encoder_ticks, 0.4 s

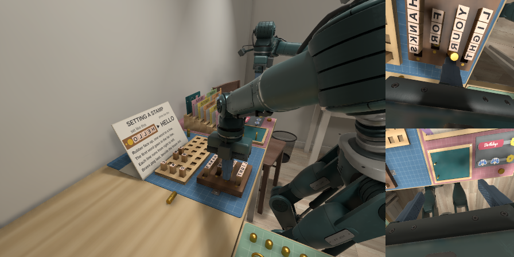R joints 94 40 -77 126 102 -101 88, 331 -118 232, 0 0 -100, 0 -100 0, 110. L joints 102 63 -125 122 -99 67 -37, 360 275 47, 0 0 -100, -100 10 0, 0. Torso joints 382. Base. Camera 281 717 387, 35 -84 -40, -92 -38 -1
3121,2498,1175,3480,3210,900,3048,110,3206,2770,629,3440,924,2813,1632,0,382,0,0,2048

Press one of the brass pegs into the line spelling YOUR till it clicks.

3121,2498,1175,3481,3209,900,3048,110,3211,2787,630,3437,929,2816,1611,0,382,0,0,2048
